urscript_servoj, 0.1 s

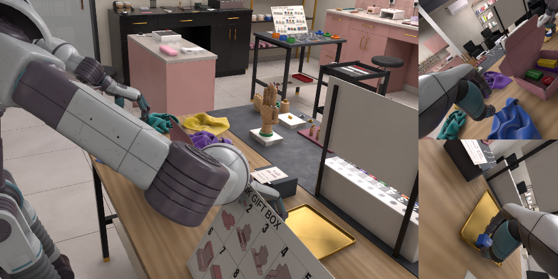R joints 66 55 -94 104 16 -71 63, 638 -354 41, 0 -46 -89, 100 2 -1, 26, tips 21 26 154, 30 72 155, 6 74 155. L joints -9 77 -17 141 16 -45 56, 429 279 182, 19 -6 -98, -93 30 -20, 31, tips 21 -32 153, 30 -83 154, 6 -83 154. Torso joints 565. Base. Camera 37 -1096 794, 42 80 -44, 89 -45 3
servoj([1.1567, 0.9580, -1.6326, 1.8127, 0.2832, -1.2314, 1.0914]) # right
rq_move(199) # right
set_thumb([0.021, 0.026, 0.154]) # right
set_index([0.030, 0.072, 0.155]) # right
set_middle([0.006, 0.074, 0.155]) # right
servoj([-0.1581, 1.3489, -0.2913, 2.4547, 0.2830, -0.7781, 0.9825]) # left
rq_move(190) # left
set_thumb([0.021, -0.032, 0.153]) # left
set_index([0.030, -0.083, 0.154]) # left
set_middle([0.006, -0.083, 0.154]) # left
set_torso([0.565])
set_base([0.000, 0.000, 0.0000])

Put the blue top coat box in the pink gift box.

servoj([1.1806, 0.9820, -1.6101, 1.8587, 0.3177, -1.2638, 1.0606]) # right
rq_move(232) # right
set_thumb([0.022, 0.047, 0.150]) # right
set_index([0.029, 0.059, 0.150]) # right
set_middle([0.006, 0.069, 0.153]) # right
servoj([-0.1593, 1.3491, -0.2914, 2.4546, 0.2824, -0.7778, 0.9829]) # left
rq_move(189) # left
